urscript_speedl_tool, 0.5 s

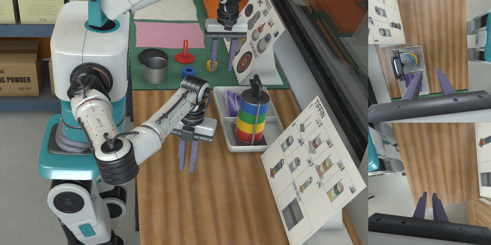R 76 1005 1116, 0 100 0, 97 0 -25, 18. L 186 929 1539, 0 100 0, -99 0 -11, 46. Base. Camera 1222, 4 61 79, 100 -7 0

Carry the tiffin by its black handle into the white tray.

halt
